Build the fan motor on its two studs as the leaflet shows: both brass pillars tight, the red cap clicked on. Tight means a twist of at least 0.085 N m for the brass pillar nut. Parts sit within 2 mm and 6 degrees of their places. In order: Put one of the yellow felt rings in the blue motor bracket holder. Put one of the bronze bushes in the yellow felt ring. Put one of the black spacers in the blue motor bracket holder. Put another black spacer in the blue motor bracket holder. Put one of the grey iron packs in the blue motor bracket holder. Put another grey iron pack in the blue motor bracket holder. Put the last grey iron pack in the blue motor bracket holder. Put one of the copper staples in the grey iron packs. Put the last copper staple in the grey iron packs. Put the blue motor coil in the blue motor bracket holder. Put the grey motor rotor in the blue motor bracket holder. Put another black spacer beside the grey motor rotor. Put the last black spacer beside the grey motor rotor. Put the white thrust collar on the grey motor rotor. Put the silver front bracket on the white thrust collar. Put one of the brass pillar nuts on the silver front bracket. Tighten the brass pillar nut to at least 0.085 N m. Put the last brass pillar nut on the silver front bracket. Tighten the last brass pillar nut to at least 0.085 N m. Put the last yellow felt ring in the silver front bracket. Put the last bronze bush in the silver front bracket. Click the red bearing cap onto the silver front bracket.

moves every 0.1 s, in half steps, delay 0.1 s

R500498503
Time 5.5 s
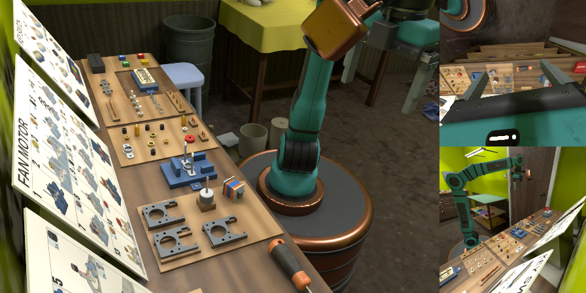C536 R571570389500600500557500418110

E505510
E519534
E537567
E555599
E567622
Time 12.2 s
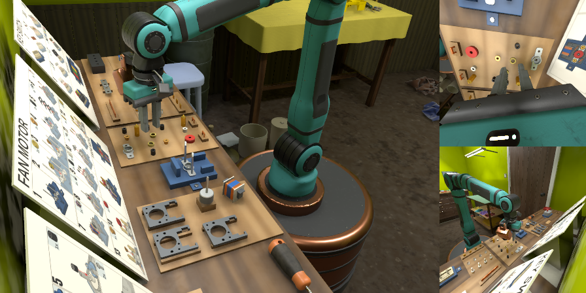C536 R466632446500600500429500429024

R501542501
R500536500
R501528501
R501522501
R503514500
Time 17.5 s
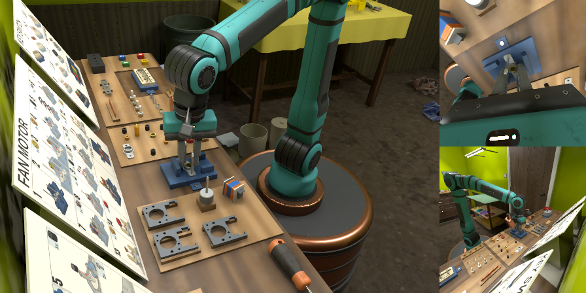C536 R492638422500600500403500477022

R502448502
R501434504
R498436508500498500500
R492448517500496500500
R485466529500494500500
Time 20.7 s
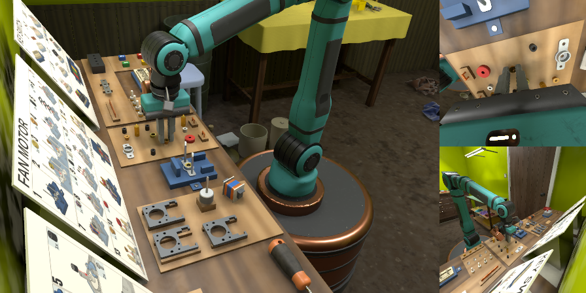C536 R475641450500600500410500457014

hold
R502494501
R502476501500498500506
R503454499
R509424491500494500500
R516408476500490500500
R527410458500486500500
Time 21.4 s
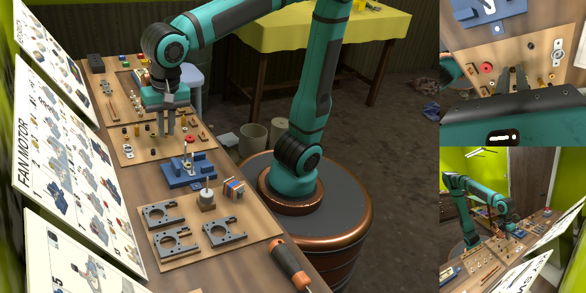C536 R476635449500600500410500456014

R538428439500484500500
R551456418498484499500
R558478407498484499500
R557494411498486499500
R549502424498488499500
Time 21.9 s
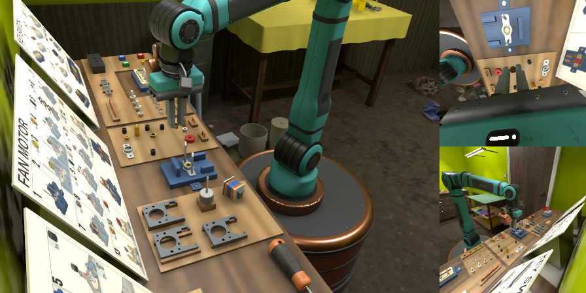C536 R485620434500600500416500446014

R534514446498492499500
R523526465498494499500
R513544482
R508554493500498500500
R503556500
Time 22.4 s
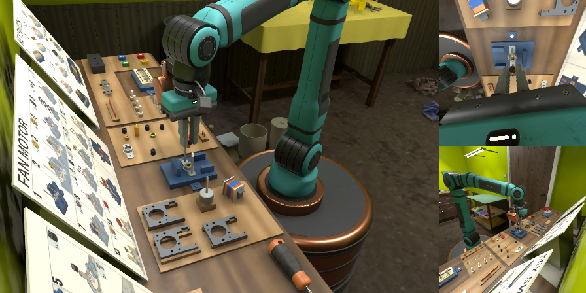C536 R492625422500600500420500440014

R502548501
R502530501
hold
hold
hold
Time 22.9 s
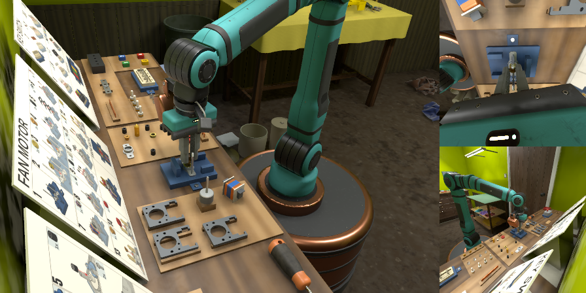C536 R492634422500600500420500440014

R500500503
R500502503
R502504501
R502506501500502500500
R502506501500514500500
R500504503500530500500
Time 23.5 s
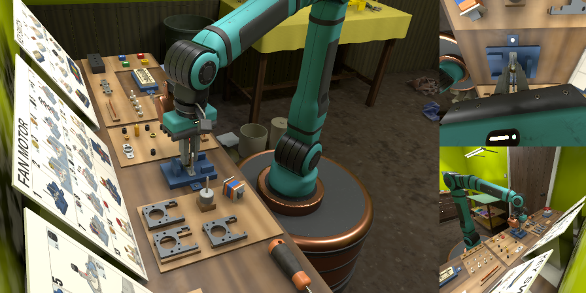C536 R492636422500600500420500440014

R502502501500540500500
R500502500500544500500
R500506500500544500500
R502508501500540500500
R501506503500528500500
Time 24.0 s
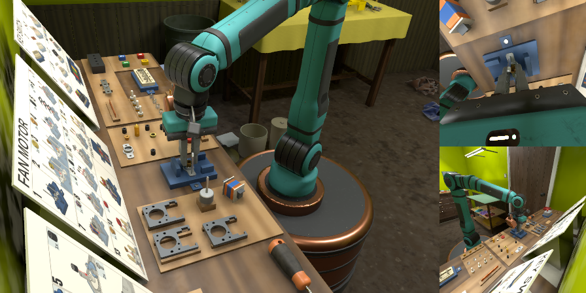C536 R492637421500600500406500465014

hold
hold
hold
R501498502498500500514
R501498502498500500505
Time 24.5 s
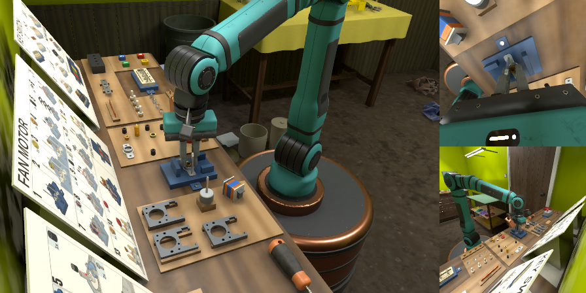C536 R492638422500600500403500477014

hold
hold
R500496500
R500484500
R501470502
R501448502
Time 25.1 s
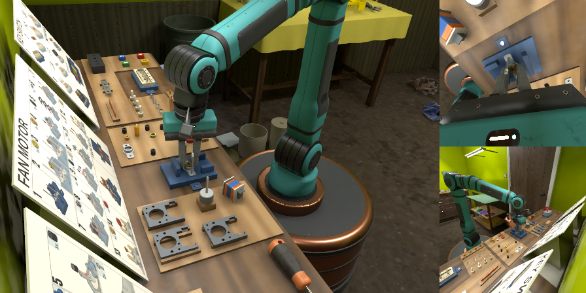C536 R492637421501600499403500477019

R501434502
R495436505500498500500
R489448510500496500500
R477464517500494500500
R465476525500492500500
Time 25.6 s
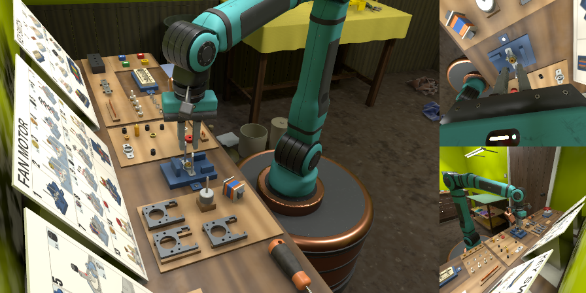C536 R491625422500600500403500476019

R445488540500488500500
R426496551500486500500
R419510556499484502500
R423526551501484503500
R441546541502484501500
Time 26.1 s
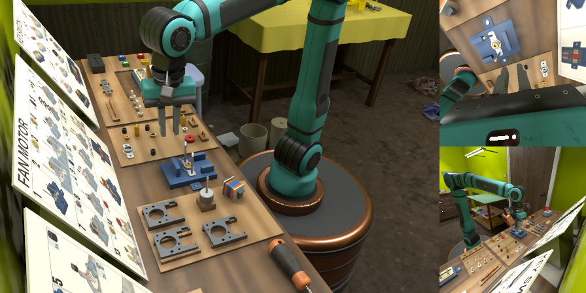C536 R478623431501600499406500467019

R459558530502486501500
R478560517499490502500
R490552509499494502500
R498532504
R499514502
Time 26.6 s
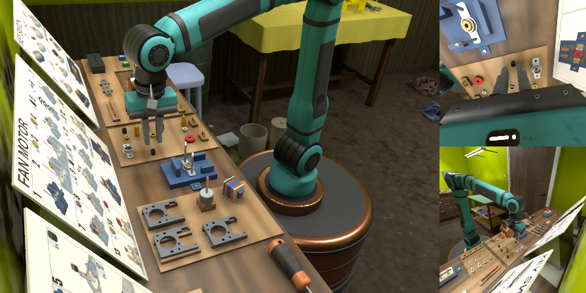C536 R469635437500600499409500458019

hold
hold
R502504501
R502510501500498500500
R502514501
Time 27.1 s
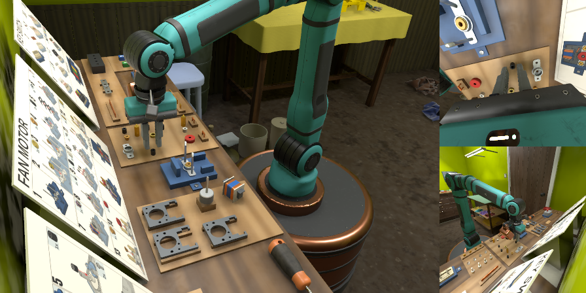C536 R469638437500600499409500458019

R502514501
R502512501
R504510502
R502508501
R502504501
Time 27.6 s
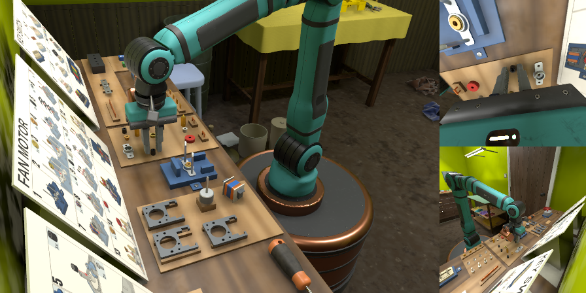C536 R469641437500600500410500457019

hold
R502498501500500500490
hold
hold
hold
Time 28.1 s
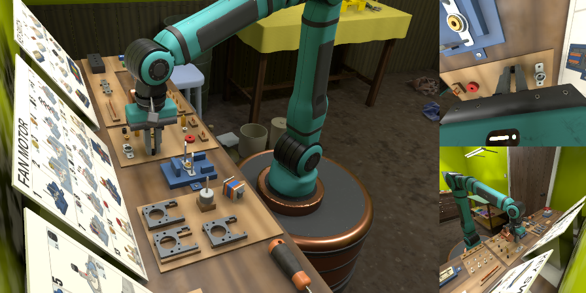C536 R469642437500600500410500457011

R502494501
R502478501500500500497
R504454500
R512426494
R523408484
R540412470
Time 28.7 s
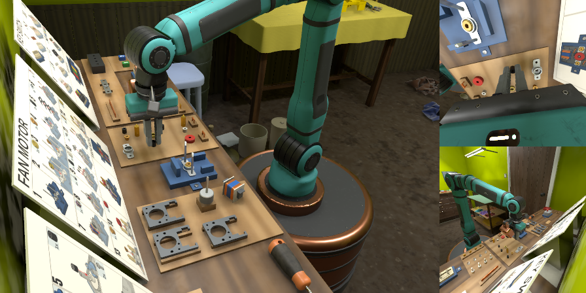C536 R470633436500600500410500457011

R555428458
R574454442
R587474433
R587488433
R576496441
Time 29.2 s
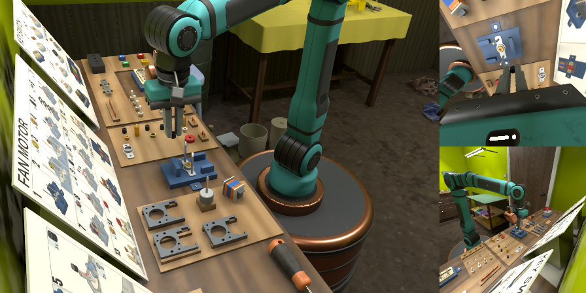C536 R485620424500600500410500457011

R555506458
R534512474
R517510488
hold
hold
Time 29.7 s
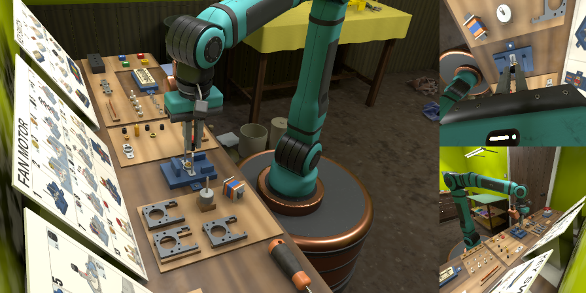C536 R494622416500600500410500457011

hold
R501502503
R502504501
R502506501
R502506501
R501508503
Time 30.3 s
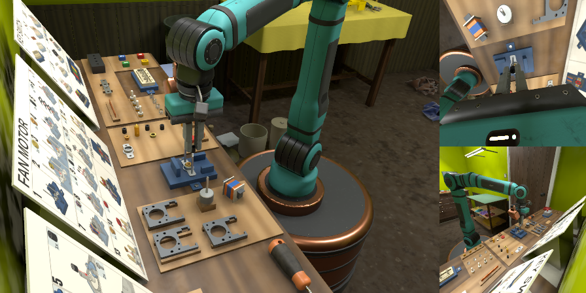C536 R495623416500600500410500457011

R501512503
R501516503
R499522502
R500528500
R502534501
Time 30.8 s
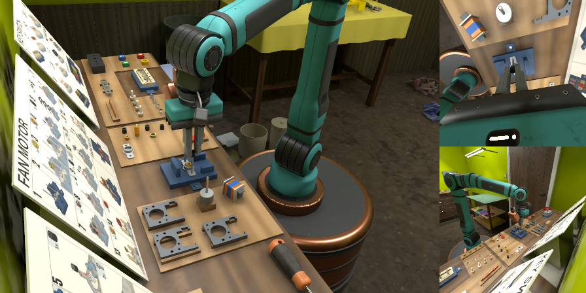C536 R495627416500600500410500457011

R501534503
R501534503
R501532503
R502526501
R502518501
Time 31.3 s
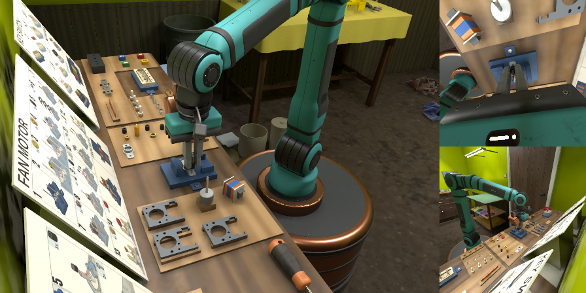C536 R495635416501600500410500457011

R501514503
hold
hold
hold
R502498501500500500508
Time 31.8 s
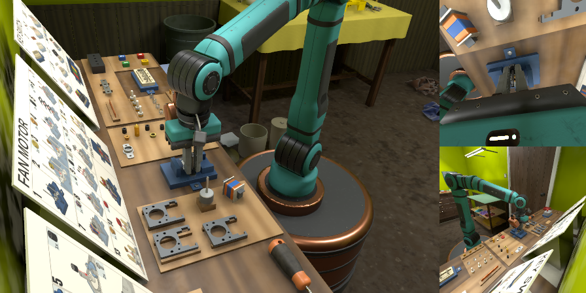C536 R495638416501600500410500457011

hold
hold
hold
R501494503
R501484503
R501470503
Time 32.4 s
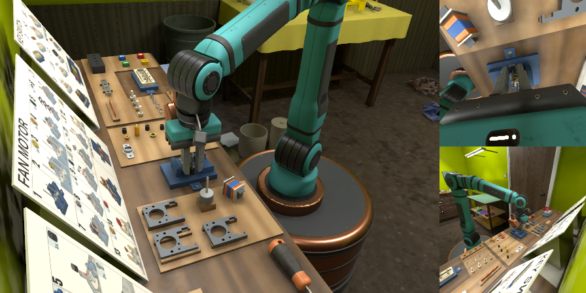C536 R495638416501600500410501457019

R501448503
R501432503
R499426502
R499432506
R496446514
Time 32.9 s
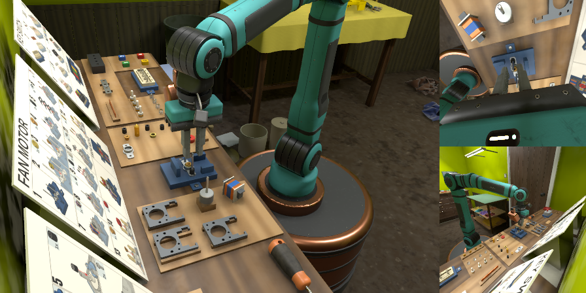C536 R495625416500600500410500457019

R491462524
R480476542
R472488560
R463492582
R456496597
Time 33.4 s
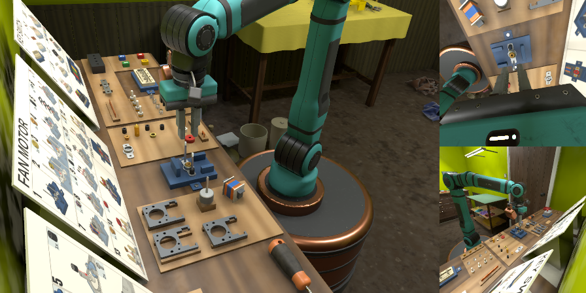C536 R490619425501600500410501457019

R452496606
R449500608
R448502610
R449508609
R452522601
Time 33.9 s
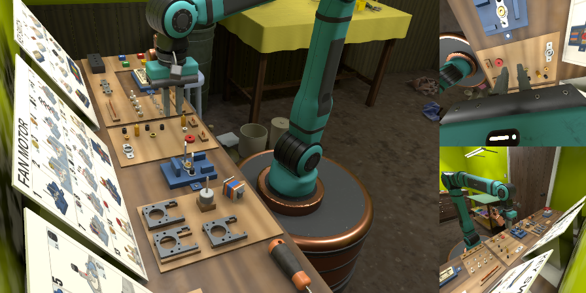C536 R479619448501600499410501457019

R458540593
R468562573
R477574553
R486570529
R496556514
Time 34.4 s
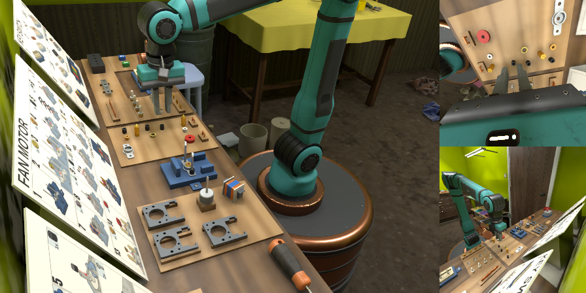C536 R471631466501600499410501457019

R500534504
hold
hold
hold
R502504501
R502510501
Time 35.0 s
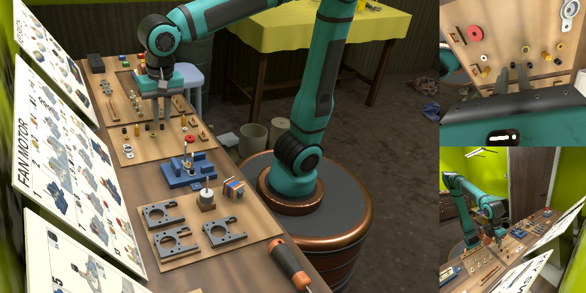C536 R470637467501600500410500457019

R503516499
R503516499
R502512501
R502508501
R502506501
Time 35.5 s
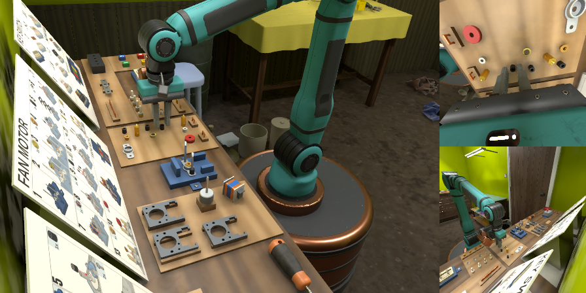C536 R470641466501600500410500457019

hold
hold
hold
R502498501499500502489
hold
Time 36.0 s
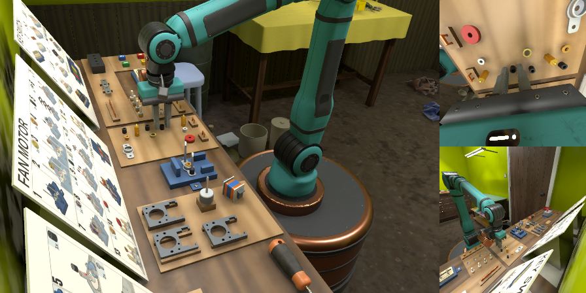C536 R470642466501600500410500457019

hold
hold
R500488500
R503470499
R506444492
R511420481
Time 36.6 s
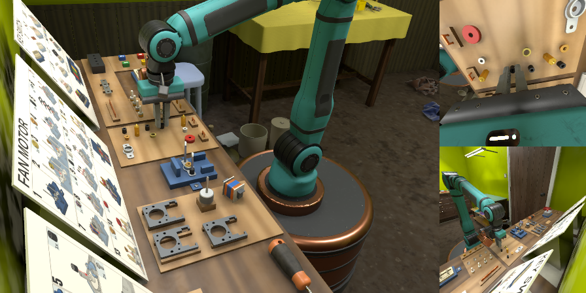C536 R470640466500600499410500457011

R520412463
R530418441
R542438420
R549460406
R553478397
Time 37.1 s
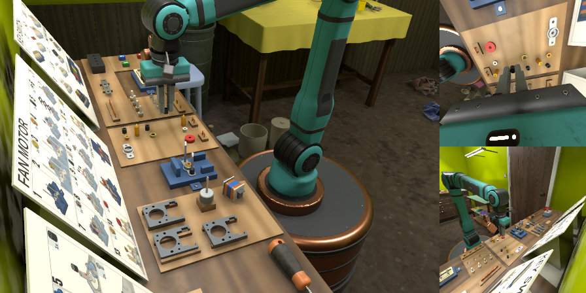C536 R475623456499600500410499457011

R552490394
R550496398
R545500409
R538504429
R526508455
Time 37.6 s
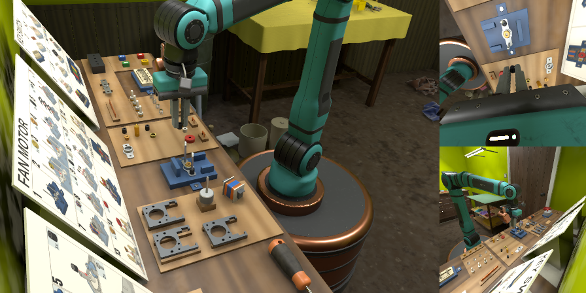C536 R486620433500600500410500457011

R514512476
hold
hold
hold
hold
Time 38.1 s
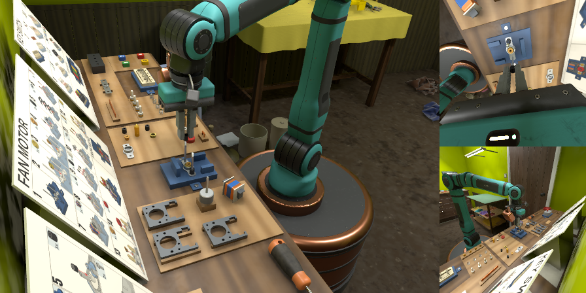C536 R490622427500600500410500457011

R501502503
R501504503
R502506501
R502506501
R500510500
R499512502
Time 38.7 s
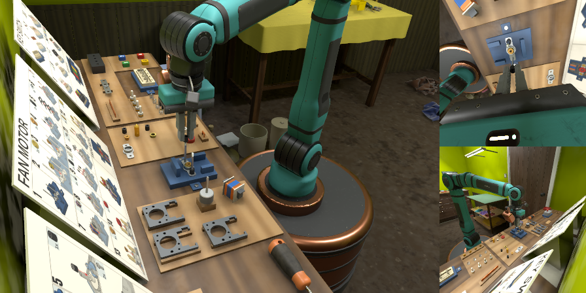C536 R490624427500600500410500457011

R501518503
R501522503
R502528501
R502532501
R502534501
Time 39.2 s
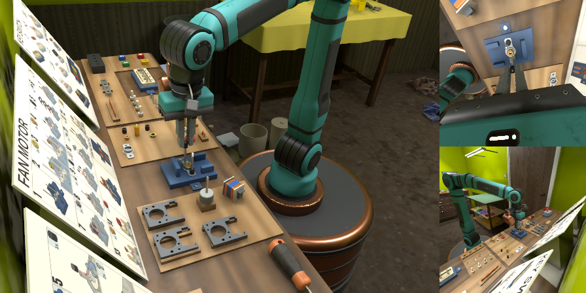C536 R490628427500600500410500457011

R501534503
R501532503
R502526501
R502518501
R502512501
